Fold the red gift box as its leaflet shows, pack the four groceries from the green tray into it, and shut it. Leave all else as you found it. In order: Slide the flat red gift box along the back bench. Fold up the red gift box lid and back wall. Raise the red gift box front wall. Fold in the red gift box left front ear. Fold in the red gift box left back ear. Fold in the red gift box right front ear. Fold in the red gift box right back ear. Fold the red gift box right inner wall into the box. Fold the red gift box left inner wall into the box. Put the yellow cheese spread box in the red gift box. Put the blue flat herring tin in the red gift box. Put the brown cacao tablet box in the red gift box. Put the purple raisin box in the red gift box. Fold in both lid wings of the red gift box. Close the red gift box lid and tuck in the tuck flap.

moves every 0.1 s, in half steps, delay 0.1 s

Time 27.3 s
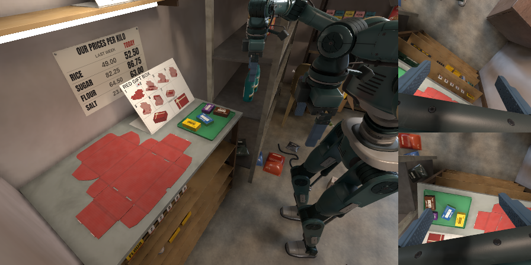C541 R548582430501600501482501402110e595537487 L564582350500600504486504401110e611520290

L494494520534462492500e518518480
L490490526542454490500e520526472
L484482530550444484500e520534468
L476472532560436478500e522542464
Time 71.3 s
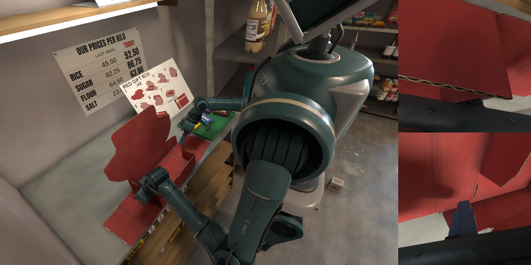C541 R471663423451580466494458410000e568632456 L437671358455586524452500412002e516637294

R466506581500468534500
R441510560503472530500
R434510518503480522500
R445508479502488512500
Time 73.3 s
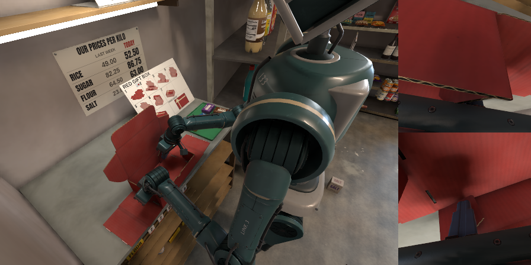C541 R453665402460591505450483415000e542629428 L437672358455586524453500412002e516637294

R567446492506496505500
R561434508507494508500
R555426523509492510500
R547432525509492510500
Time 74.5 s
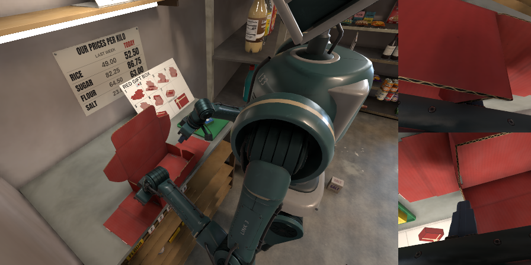C541 R476646410447584515456488411000e556635437 L437672358455586524452500412002e516637294

R594504601530510530500e632494589 L499516498516502497500
R591506598532510530500e639478585 L499516498519502494500
R588510594532510530500e638464575 L499516498521502494500
R565530570527508527500 L499516498521502494500
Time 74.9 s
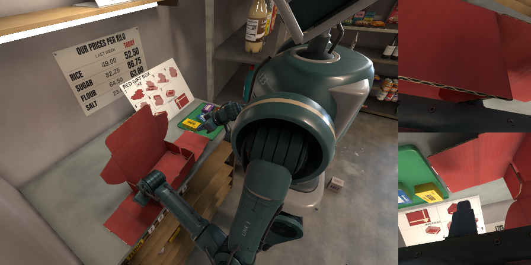C541 R496647430433565535451497413000e584635455 L437671357459586532453510412002e516637293

R538556543522504525500 L499516498519502494500
R511574509518502524500
R490574482515500522500 L500516500507500502500
R471556454513498521500
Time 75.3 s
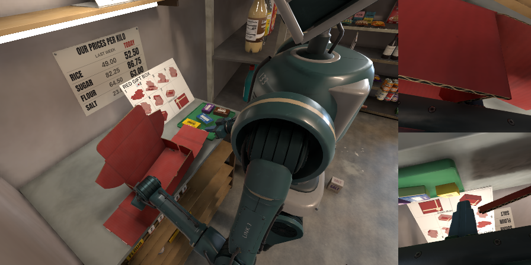C541 R502659437424545546448500414000e602630460 L437671357464585539453520414002e516636291

R456528440512498519518e462536445
R453482450512500519500 L502516501498502507500
R455440468510500518540 L502516501489502512500
R461416470508500512540 L502516501486502515500
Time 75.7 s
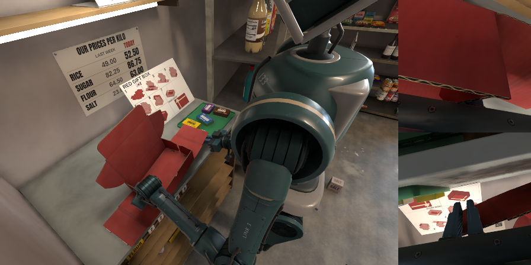C541 R495662428418531549449500414009e596636450 L437671357463585538454518413002e516636291

R464410457504500507540 L503518503486502515500
R461418441501500504540e446518454 L503518503484504515500
R459436435500500500532e440516447 L503518503484504515500
R471464454 L502518501491502511500
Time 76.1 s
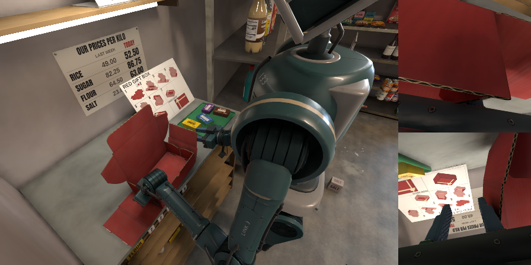C541 R486643418417524550449500414050e588640443 L437671357456586526452502412002e516637293

hold
hold
R498502501
hold
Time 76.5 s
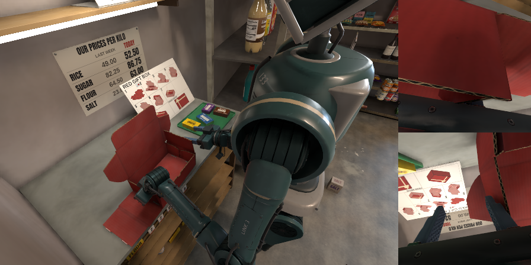C541 R484640414417524550449501414068e583641438 L437671357455586524452499412002e517637294

R494502495501500502500
R482504474501500504500e472502492
R466508452504498505500e447500483
R459520448e446500473
R461530455501500502500e462500466
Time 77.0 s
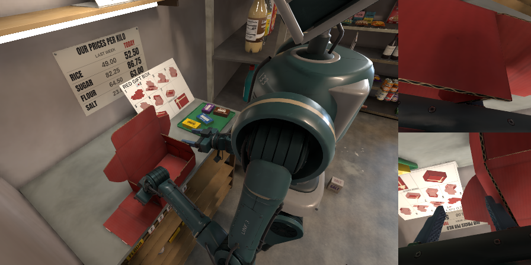C541 R481641409416522550449500414068e578641436 L437672357455586524452499412002e516637294

R470544470e476500470
R473548481500500500490 L500516500
R475554495
R476550503499500496500
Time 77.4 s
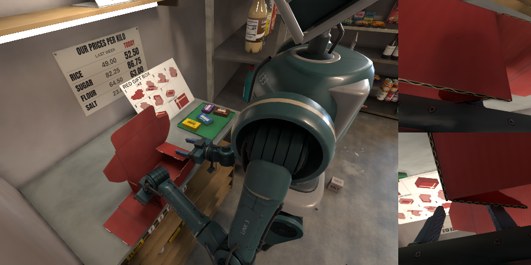C541 R474649402416520550449500414067e571641430 L437672357455586524453499412002e516637294

R482540501492498488500
R487530498487500477489
R494530495481500466500e488498495
R502536501477502459495e485496500
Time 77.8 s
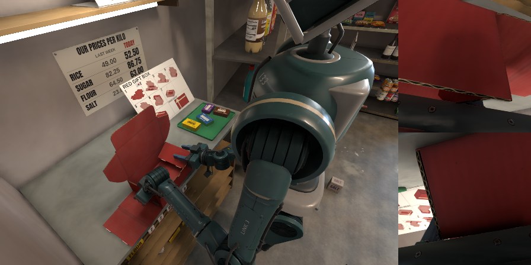C541 R470657402417529548450500414049e570641428 L437672357455586524453499412002e516637294

R511542503473500454500e491498499
R516540504473500454492e494500494
R512526505476500455500e487498491
R502514508477500459494e476494491
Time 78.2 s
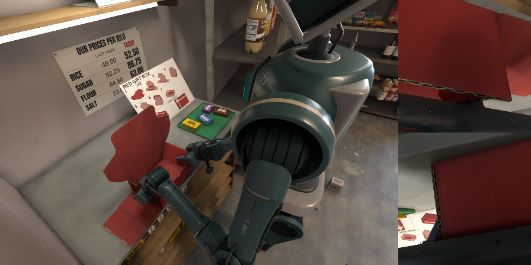C541 R472664402431560540449500414036e567640427 L437672357455586524453499412002e516637294

R490512514478500463500e464490492
R481516520482502468495
R485514519489502478500
R495516516496502487490
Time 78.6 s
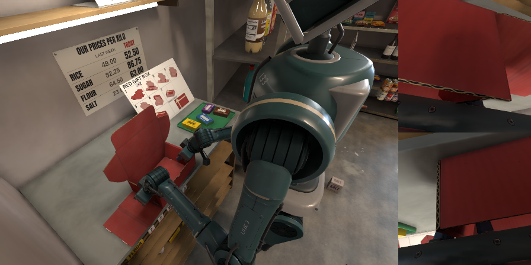C541 R471667403449581528450499413027e561639425 L437672357454586523453499412002e516637294

R499514517500502494490
R502514520505502494490
R502514520507504496490
R501516516508504493490
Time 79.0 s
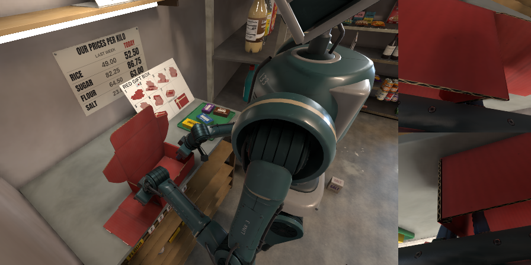C541 R470667404452584523451496413020e561638426 L437672357454586523454499411002e516637294

R498516515508504493491
R498516515507504496492
R498516513505504496493
R496514507505504496495
